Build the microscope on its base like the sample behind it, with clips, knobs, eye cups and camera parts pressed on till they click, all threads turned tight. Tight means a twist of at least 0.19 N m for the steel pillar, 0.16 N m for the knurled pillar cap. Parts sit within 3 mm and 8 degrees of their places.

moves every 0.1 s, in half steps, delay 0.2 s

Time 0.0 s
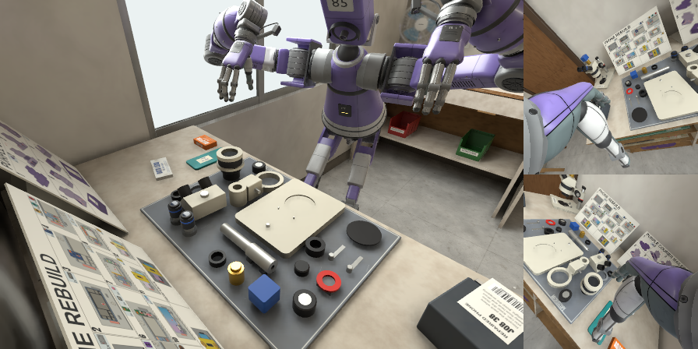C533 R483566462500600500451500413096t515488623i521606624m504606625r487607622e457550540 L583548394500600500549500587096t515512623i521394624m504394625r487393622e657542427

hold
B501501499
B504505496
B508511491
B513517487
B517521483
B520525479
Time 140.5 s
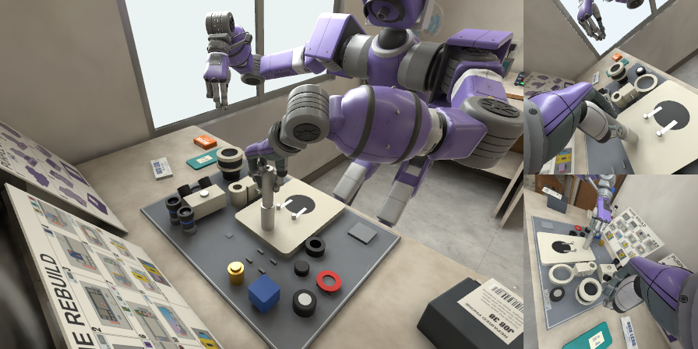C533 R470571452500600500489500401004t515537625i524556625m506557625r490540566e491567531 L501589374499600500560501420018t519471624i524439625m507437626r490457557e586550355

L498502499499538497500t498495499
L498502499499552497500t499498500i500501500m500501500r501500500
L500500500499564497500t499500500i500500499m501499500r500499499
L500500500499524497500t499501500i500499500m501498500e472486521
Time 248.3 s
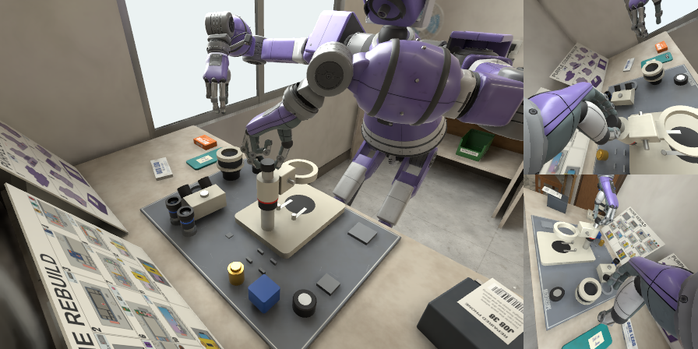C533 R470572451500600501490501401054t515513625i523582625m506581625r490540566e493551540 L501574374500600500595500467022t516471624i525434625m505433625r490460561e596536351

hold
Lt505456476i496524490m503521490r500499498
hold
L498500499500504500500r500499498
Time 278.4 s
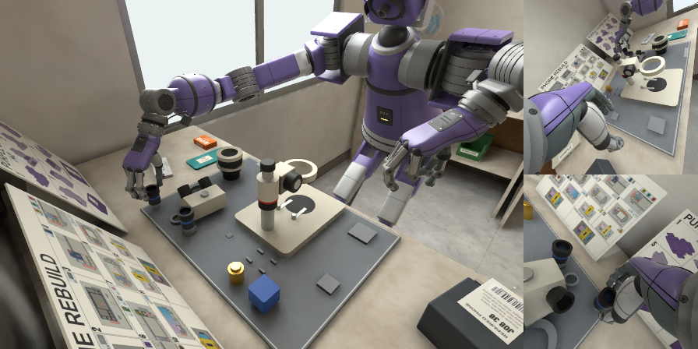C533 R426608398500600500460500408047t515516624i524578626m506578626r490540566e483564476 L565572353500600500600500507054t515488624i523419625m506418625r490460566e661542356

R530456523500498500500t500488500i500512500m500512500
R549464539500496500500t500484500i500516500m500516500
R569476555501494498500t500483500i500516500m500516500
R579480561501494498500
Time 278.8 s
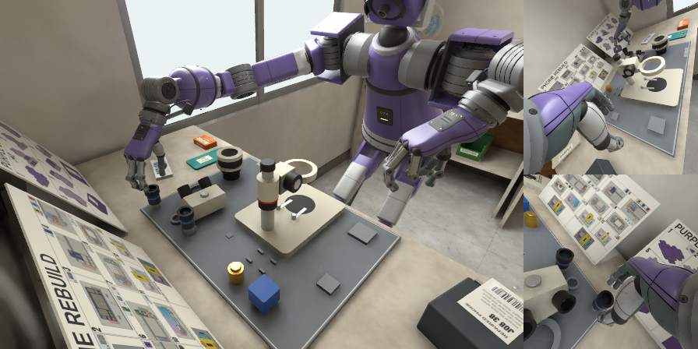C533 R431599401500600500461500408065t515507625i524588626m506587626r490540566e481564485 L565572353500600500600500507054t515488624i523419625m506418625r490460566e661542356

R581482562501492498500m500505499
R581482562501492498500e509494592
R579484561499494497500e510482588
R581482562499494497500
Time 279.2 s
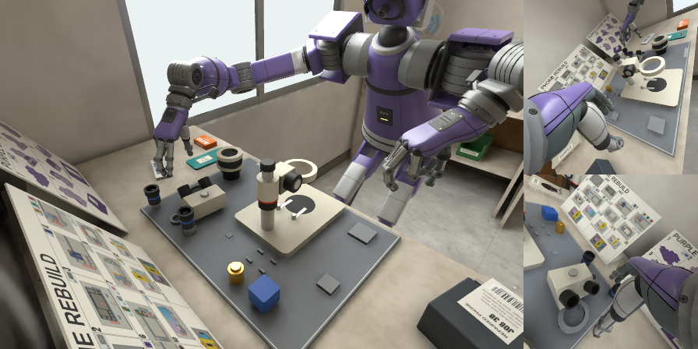C533 R448594414499600500465500406093t515492624i524601626m506600625r490540566e482565506 L565572353500600500600500507054t515488624i523419625m506418625r490460566e661542356

R581482562501492498500
R576486558501492498500
R566492550501494496500
R548500536501496498500
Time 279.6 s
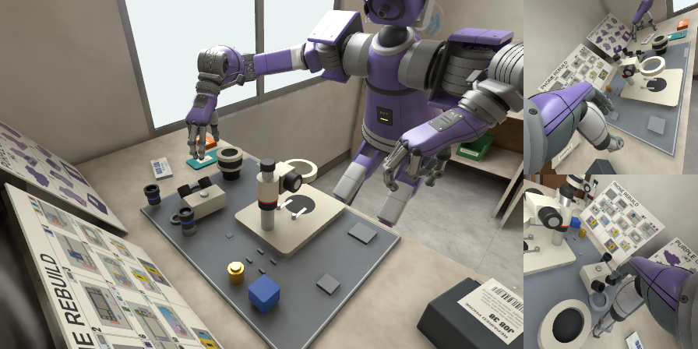C533 R465590428499600499470499405093t515492624i524601626m506601625r490540566e486560524 L565572353500600500600500507054t515488624i523419625m506418625r490460566e661542356

R526510521501498498500
R513510510
hold
hold
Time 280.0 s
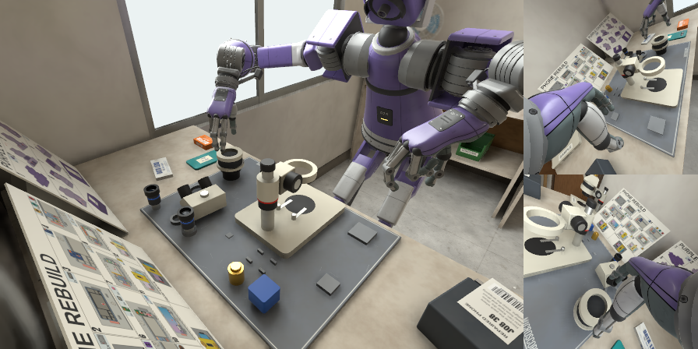C533 R474591435500600500472500404093t515492624i524601626m506601625r490540566e489557531 L565572353500600500600500507054t515488624i523419625m506418625r490460566e661542356

R497514501
R497528501
R497536501
R497538501
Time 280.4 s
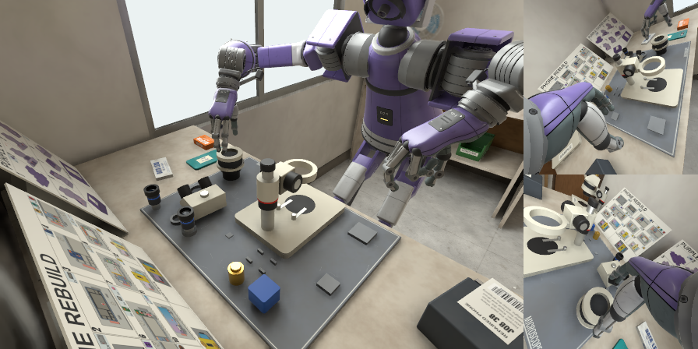C533 R474593435500600500472500404093t515492624i524601626m506601625r490540566e489557531 L565572353500600500600500507054t515488624i523419625m506418625r490460566e661542356

R499534502
R500528500
R500514500
hold
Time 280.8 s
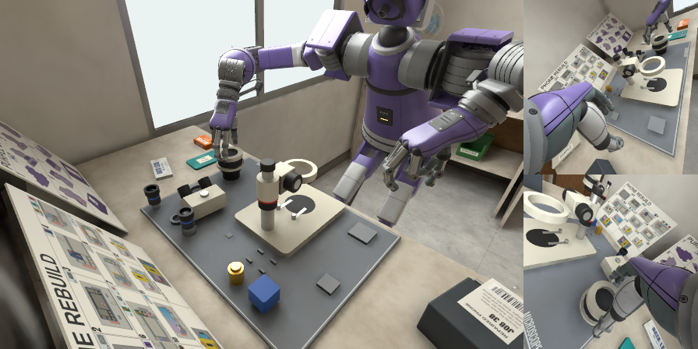C533 R474601435501600500472500404093t515492624i524601626m506601625r490540566e490559532 L565572353500600500600500507054t515488624i523419625m506418625r490460566e661542356

hold
Rt500502500i500498500m500497500
Rt500504500i500496500m500495500
Rt500504500m500495500
Rt500504499i500497499m500495500
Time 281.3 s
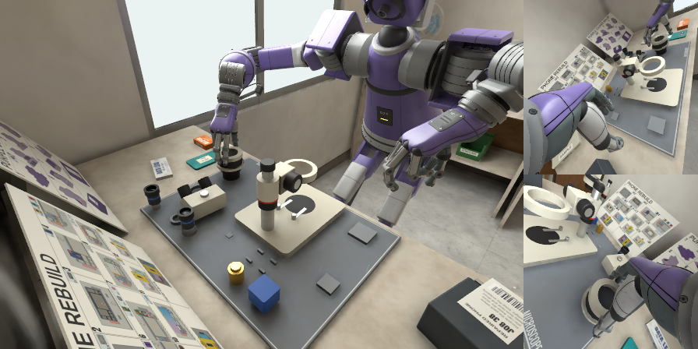C533 R474602435500600500472500404090t515494625i523599626m506599625r490540566e490559532 L565572353500600500600500507054t515488624i523419625m506418625r490460566e661542356

Rt500504500i500497500m500495500
Rt500505500i500496500m500495500
Rt500506500i500495500m500495500
Rm500495500
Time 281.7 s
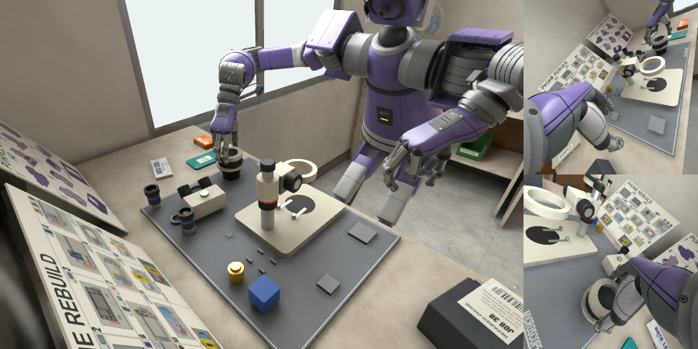C533 R474602435500600500472500404079t515499624i523595625m506592625r490540566e490559532 L565572353500600500600500507054t515488624i523419625m506418625r490460566e661542356

Rt500505500i501500500m500495500
Rt500505500i500501500m500501500
Rt500513500i500493500m500494499r500500499
Rt501526498i499485500m500486498r500500497
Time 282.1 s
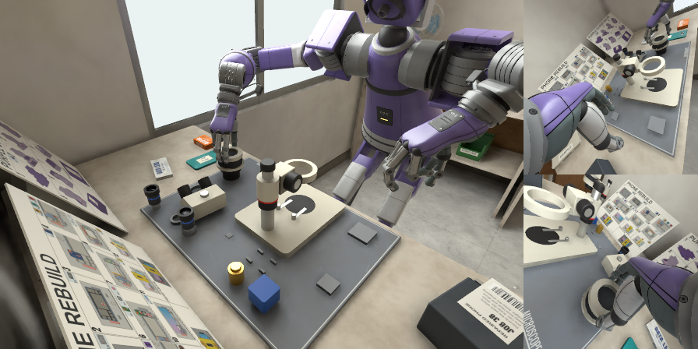C533 R474602435500600500472500404071t515505624i524592625m506589625r490540566e490559532 L565572353500600500600500507054t515488624i523419625m506418625r490460566e661542356

Rt502536494i499480500m500480497
Rr500500497
Rt503537493i499480499m499480496r500500497
hold
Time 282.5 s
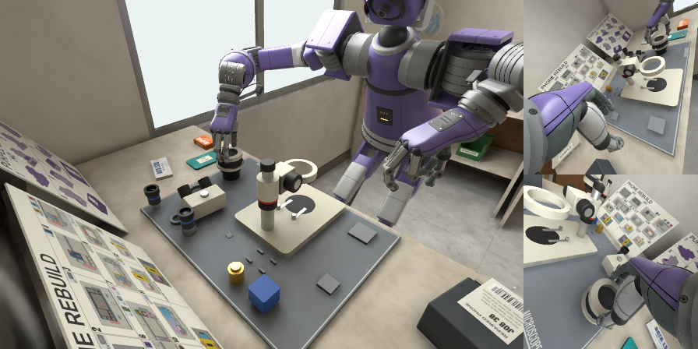C533 R474602435500600500472500404066t515507624i524590625m506588625r490540563e490559532 L565572353500600500600500507054t515488624i523419625m506418625r490460566e661542356

Rr500500497
R500498500
R500482500r500501497
R501462498
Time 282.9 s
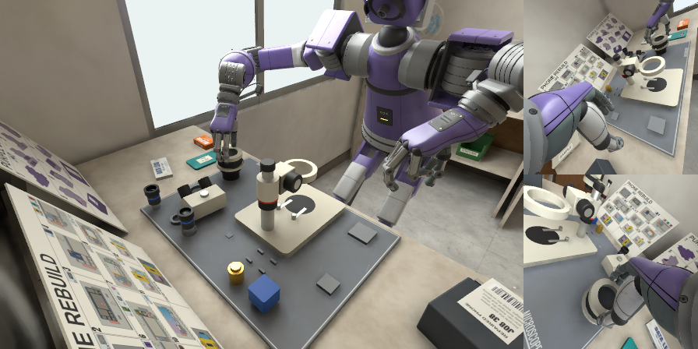C533 R474602435500600500472500404066t515508625i524590625m506588625r490540560e490559532 L565572353500600500600500507054t515488624i523419625m506418625r490460566e661542356

R507434492
R519412484499496502500r500501499
R538414470499484502500
R556422456500474500500e472502440
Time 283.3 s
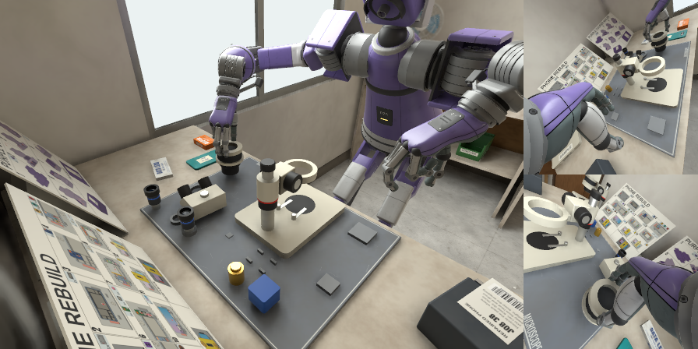C533 R475592434500600500472500404066t515507625i524590625m506588625r490541557e488558529 L565572353500600500600500507054t515488624i523419625m506418625r490460566e661542356

R566432449500470500500m500480497r500501499e471502426
R570436444500470500500e471502415
R573448441500470500500e475500411
R576454438500470500500
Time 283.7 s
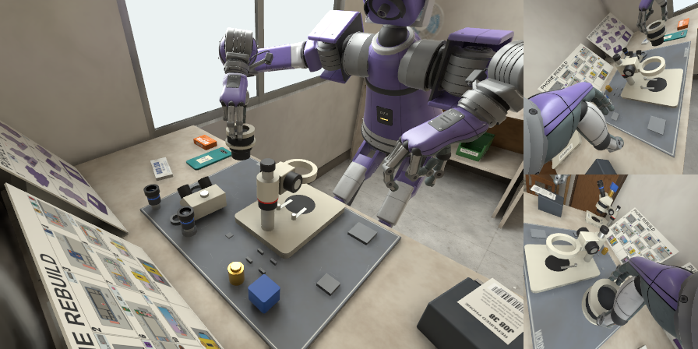C533 R487576424499600500491500400066t515507625i524590625m506588625r490543556e482558514 L565572353500600500600500507054t515488624i523419625m506418625r490460566e661542356

R579464437500472500500
R581476435500472500500
R581486435498472499500
R576498440498472499500
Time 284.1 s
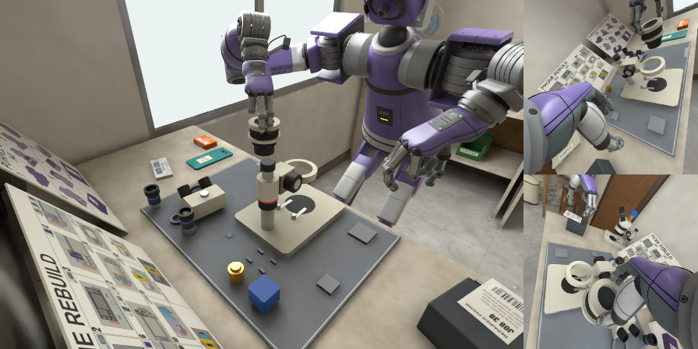C533 R504567411499600500513500401066t515507625i524589625m506588625r490543556e479557492 L565572353500600500600500507054t515488624i523419625m506418625r490460566e661542356

R560510453499478502500
R544520466499486502500
R522526483
R509530495
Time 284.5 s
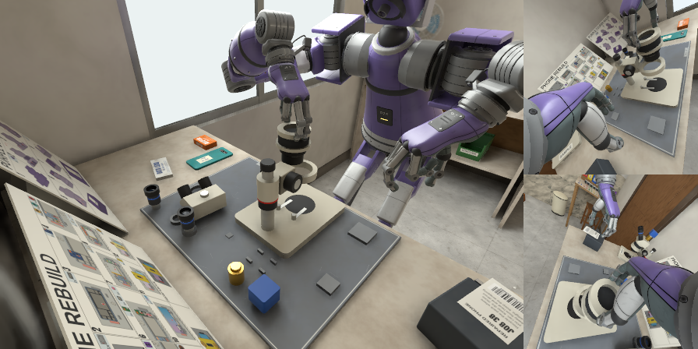C533 R519568399498600500531501405066t515507625i524589625m506588625r490543556e481559477 L565572352500600500600500507054t515488624i523419625m506418625r490460566e661542356

R502518501
R500504500498500499500
hold
hold
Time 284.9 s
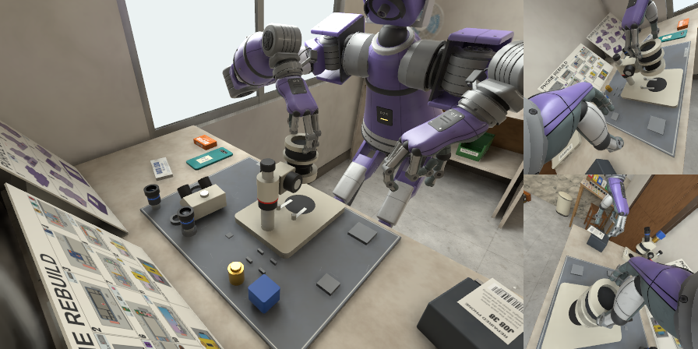C533 R521574397498600500532500405066t515507625i524589625m506588625r490543556e482562477 L565572353500600500600500507054t515488624i523419625m506418625r490460566e661542356

R500498500
R501502498
R501506498
R501508498
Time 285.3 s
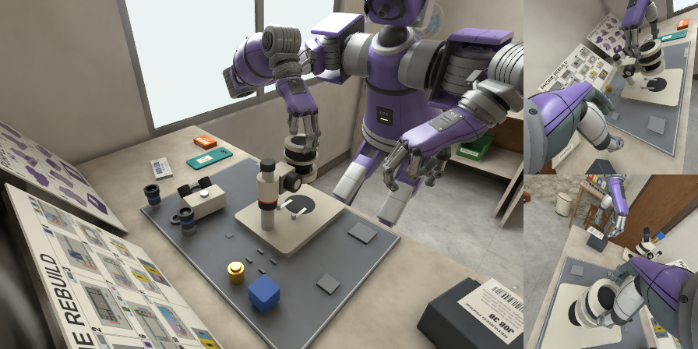C533 R521574397499600499532499405066t515507625i524589625m506588625r490543556e482562477 L565572353500600500600500507054t515488624i523419625m506418625r490460566e661542356

R498508499
R498508499
R500508500
R502508501
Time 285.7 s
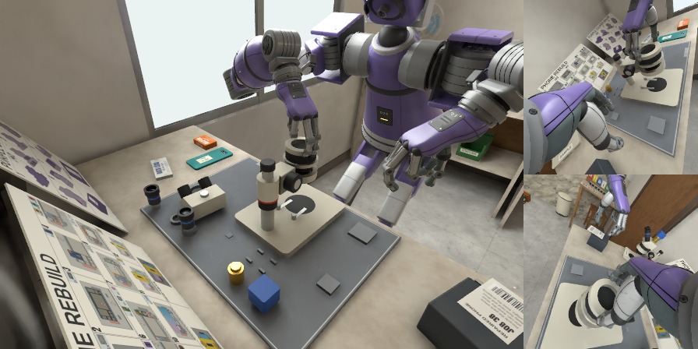C533 R521576397499600499532500405066t515507625i524589625m506588625r490543556e482563478 L565572353500600500600500507054t515488624i523419625m506418625r490460566e661542356

R500508500
R500510500
R500508500
R500508500
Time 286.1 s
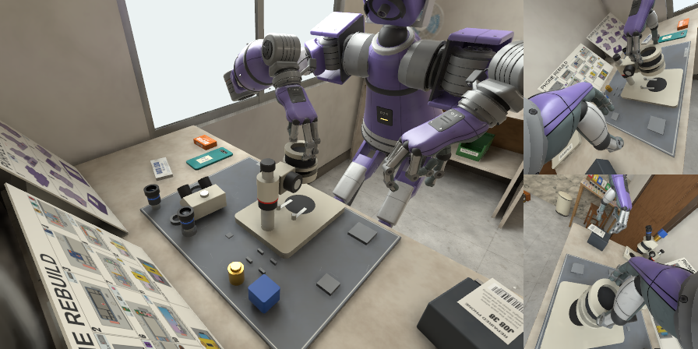C533 R521579397499600499532500405066t515507625i524589625m506588625r490543556e482565478 L565572353500600500600500507054t515488624i523419625m506418625r490460566e661542356

R500508500
R500508500
R500506500
R500504500
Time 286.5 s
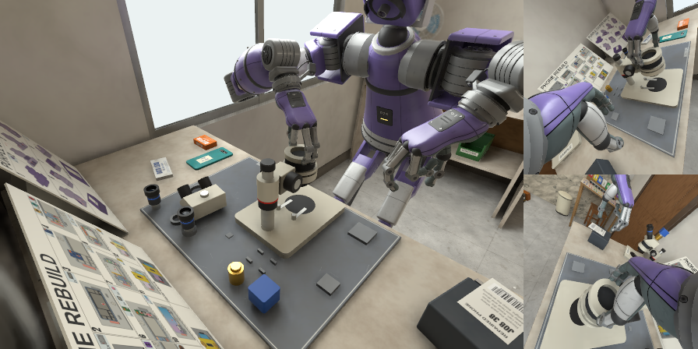C533 R521581397499600499532500405066t515507625i524589625m506588625r490543556e483566479 L565572353500600500600500507054t515488624i523419625m506418625r490460566e661542356

R500498500
hold
R500498500
hold
hold
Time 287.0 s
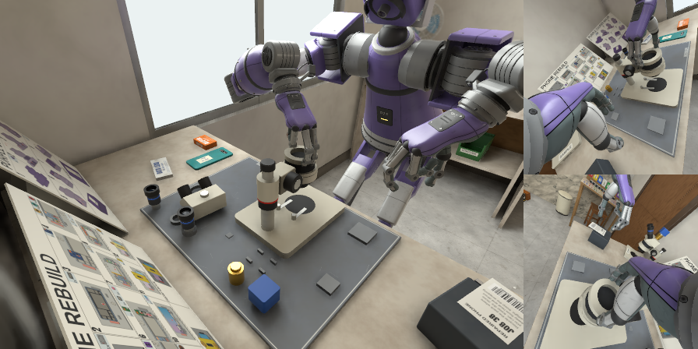C533 R521581397499600499532500405066t515507625i524589625m506588625r490543556e483566479 L565572353500600500600500507054t515488624i523419625m506418625r490460566e661542356

hold
R503498499500504500500
R506498496500506500500
R507498494500508500500
R507498494500508500500
R507498494500508500500
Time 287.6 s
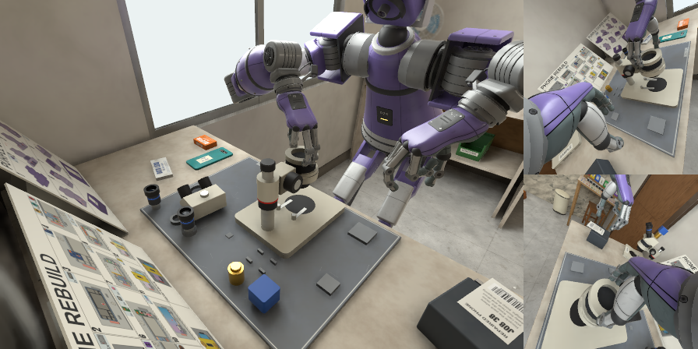C533 R521581396499600499528500404066t515507625i524589625m506588625r490543556e483566478 L565572353500600500600500507054t515488624i523419625m506418625r490460566e661542356

R507498494500506500500
R503500497500504500500t504538493i498481499
R503500499
hold
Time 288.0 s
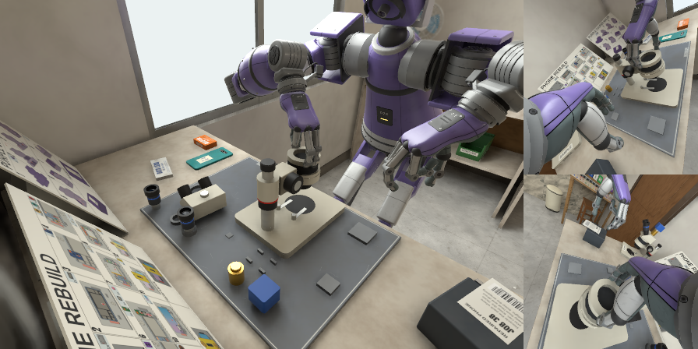C533 R522581395499600499524500403066t515507625i524589625m506587625r490543556e483566476 L565572353500600500600500507054t515488624i523419625m506418625r490460566e661542356

hold
Lt500502500i500497500
Lt500513501i500485498m500492500r500500506
Lt500530496i499468491m499476496r498491529
Lt500540487i498461485m498465491r497453548
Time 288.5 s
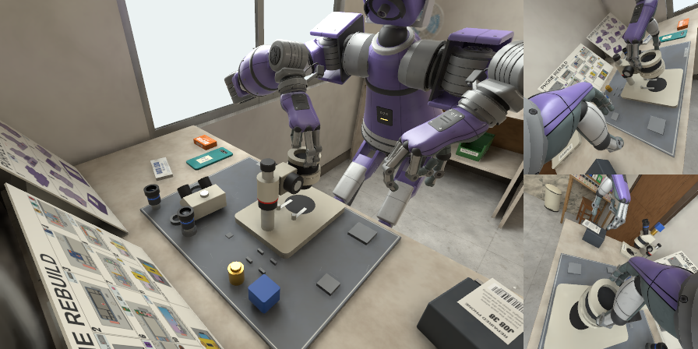C533 R523581395498600499524500403066t516507625i523589625m506587625r490543556e483566476 L565572353500600500600500507057t515489624i523417625m506418625r490460566e661542356

Lt498533483i498468484m498462484r493419533
Lt497519486r496424508
Lt501508492m499487492r502460493
Lr504482491
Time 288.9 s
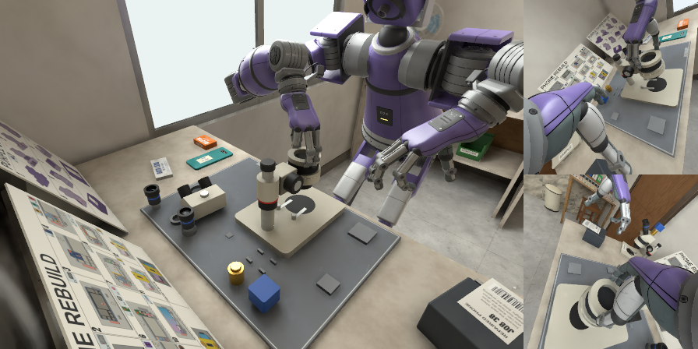C533 R523581395499600499524500403066t516507625i523589625m506587625r490543556e483566476 L565572353500600500600500507096t514532612i521374610m504377613r484399616e661542356

Lr503492495
R500500500t501520498i500490500m500490498
Rt499500500i500499500m500499500
Rt500499500i500501500m500501500
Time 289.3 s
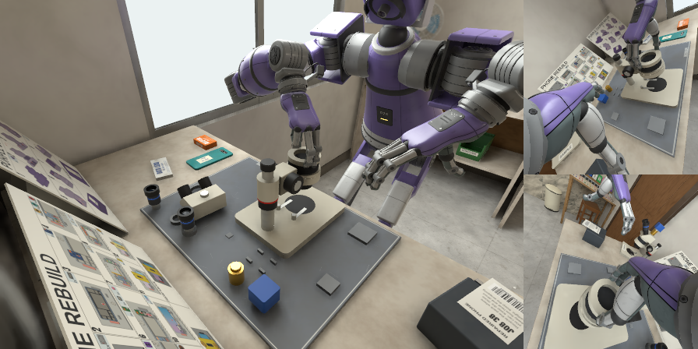C533 R523581395499600499524500403066t516507625i523589625m506587625r490543556e483566476 L565572353500600500600500507096t515536607i521370607m504370609r488370605e661542356

Rt500499500i500502500m500502500
Rt501500500i500503500m500502500
Rt501499500i500503500m500503500
Rt501491500i500508500m500508500r500499504
Rt500487499i500509500m500510500r500498506
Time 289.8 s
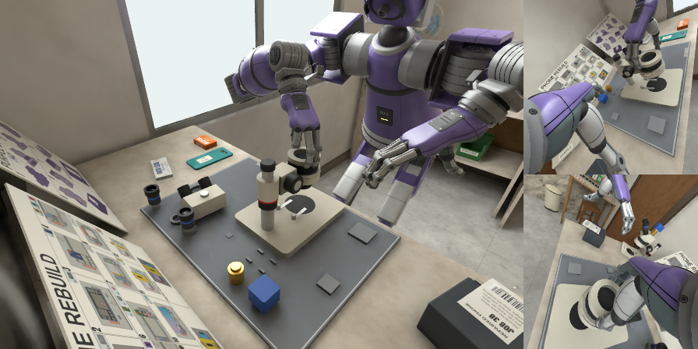C533 R523581395499600499524500403073t515503624i524593625m506590625r490543556e483566476 L565572353500600500600500507096t516536607i521370607m504370609r488369604e661542356

Rt499492500i500506500m500507500r500497507
Rt499499500i500500499r500499505
Ri500498500r500500504
hold
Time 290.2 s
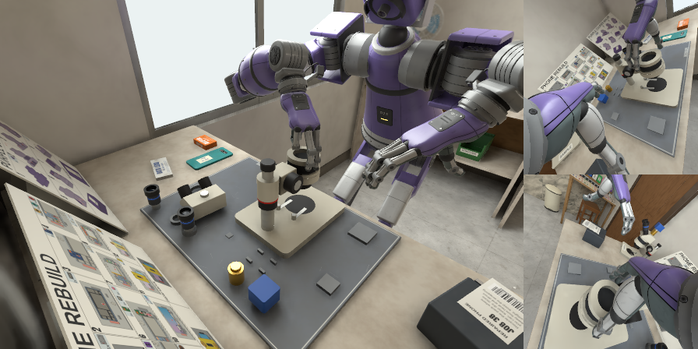C533 R523581395499600499524500403092t515492624i524600625m506599625r490540563e483566476 L565572353500600500600500507096t516536607i521370607m504370609r488369604e661542356

hold
Rr500500501
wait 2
L497492501
L492476503
L470468512500496500500t499495505i500505505m500506505r500505505
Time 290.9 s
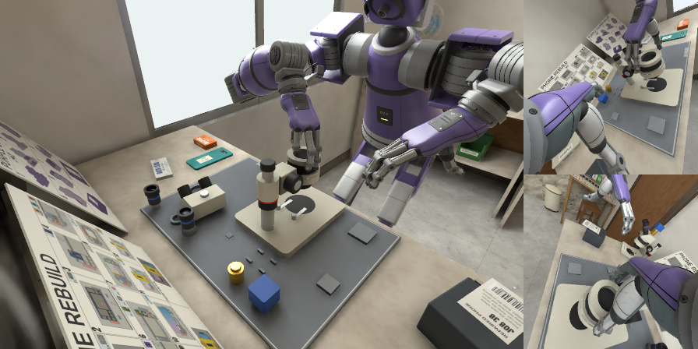C533 R523581395499600499524500403090t515494624i524599625m506599625r490540566e483566476 L565572353500600500600500507096t516536607i521370607m504370609r488369604e661542355

L436474526500490500500t500489509i500511509m500511509r500511509
R498492499 L412486536500486500500t500488509i500512510m500512510r500512510
R500474500 L404492542500484500500t500490506i500513509m500512509r500512509
R492464510500502500500 L404496542500484500500i500506504m500506504r500505504e396484476
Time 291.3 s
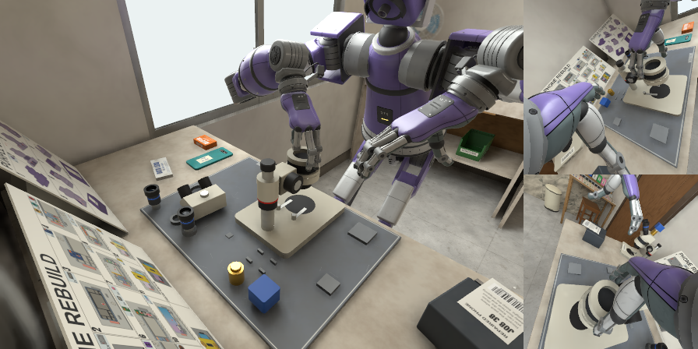C533 R523581395498600499524500403090t515494624i524599625m506599625r490540566e483566476 L555566357500600500599500512096t515529613i521378614m504378615r488377611e647540350

R480464524 L400500542499484502500t500496502i500506503m500505503r500506503
R459474544501506498500 L400502542499486502500t500497502
R441486563501512498500 L401504543499486502500t500497503i500502501m500502501
R429494575500514500500 L401508543499484502500t500489503i500511504m500507501
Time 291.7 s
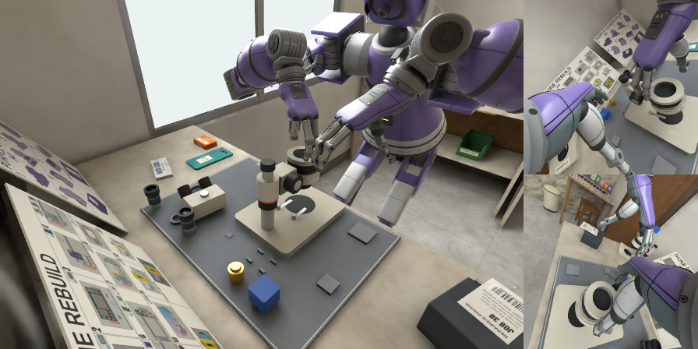C533 R520574398499600499522500403090t515494624i524599625m506599625r490540566e481562480 L534566365500600500597500524096t515520618i521388620m504387622r488386618e623537346

R427498581500514500500 L401512543499484502500t500502499i500500501m500501500e391486521
R428498579501514498500 L404516542500486500500t500502499m500499500
R426498578501514498500 L404518542500486500500t500504499i500495498
R429500577502514501500 L405524540499484502500
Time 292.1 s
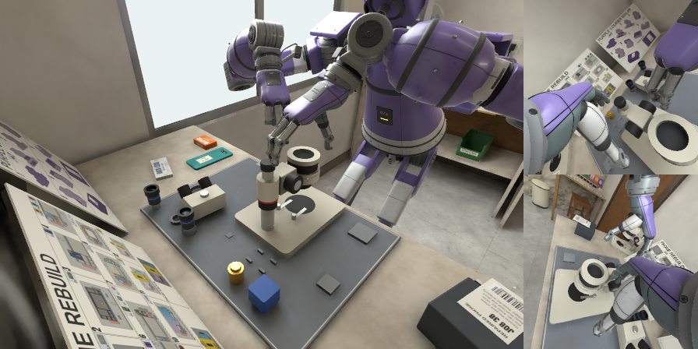C533 R504573415499600499512499401090t515494624i524599625m506599625r490540566e481560504 L512567375500600500594500535096t515516620i521392623m504391623r488388618e598535350

R429498577502514501500 L405526540499484502500
R428496579500514500500 L405530540499484502500e411504555
R425496580500514500500 L405534540499484502500e412504564
R429496577501512498500 L407534539499486502500e413510573
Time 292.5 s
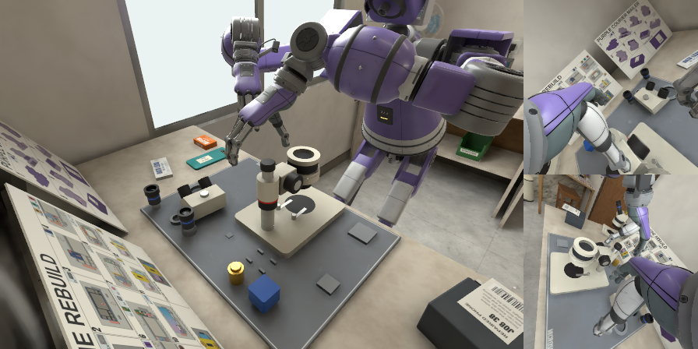C533 R488572432499600500501500400090t515494624i524599625m506599625r490540566e486555525 L491573384500600501589499545096t515518620i521389621m504389623r488388618e577536361

R434496569501512498500 L405532538499486502500e421514581
R446500556500510500500e531460551 L408542537499484502500e423518590
R463502539500508500500 L418552532499484502500
R479498522 L437560524499488502500
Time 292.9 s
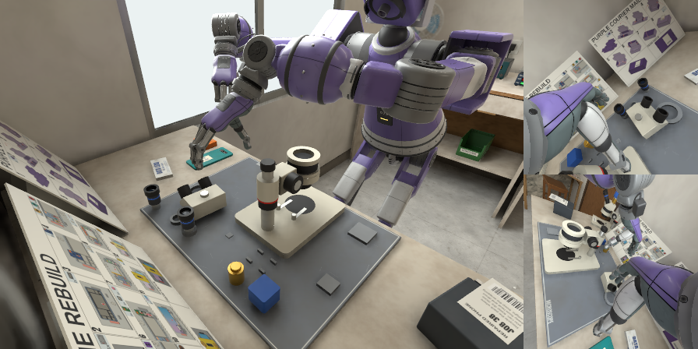C533 R474572447500600500492500400090t515494624i524599625m506599625r490540566e493547540 L471580392500600500583500555096t515518620i521389621m504389623r488388618e559539379

R493502508 L462572515
L481568505
L494552500
L499532497
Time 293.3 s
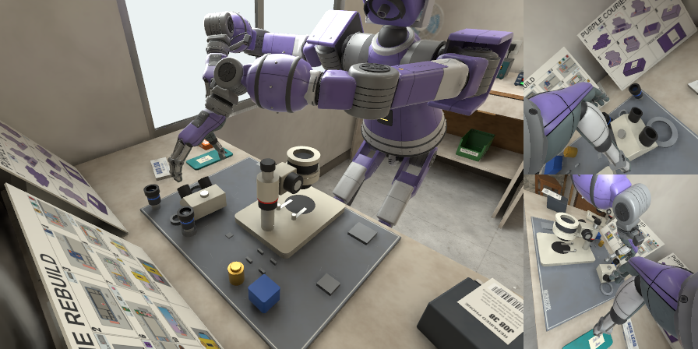C533 R470572452500600500489500401090t515494624i524599625m506599625r490540566e495545542 L459594398500600500579500561096t515518620i521389621m504389623r488388618e551546392

L501514498
hold
L500500500
hold
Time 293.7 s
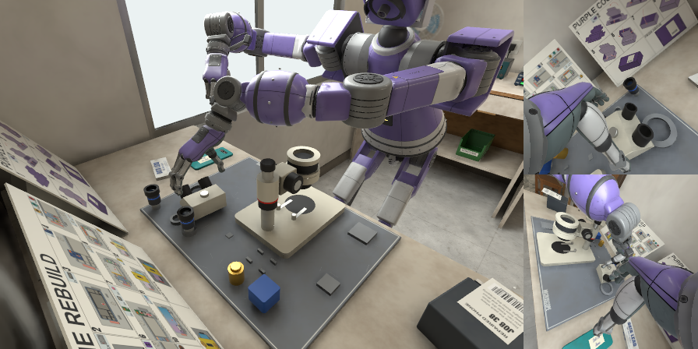C533 R470572452500600500489500401090t515494624i524599625m506599625r490540566e495545542 L458599397500600500579500561096t515518620i521389621m504389623r488388618e551549392

L500508500
L500520500
L500530500
L500536500
L500536500e500512504
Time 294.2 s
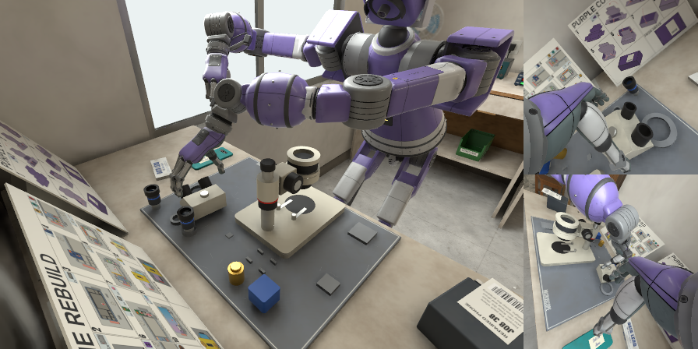C533 R470572452500600500489500401090t515494624i524599625m506599625r490540566e495545542 L458602397500600500579500561096t515518620i521389621m504389623r488388618e551551392

L500532500
L500520500
L500510500
hold
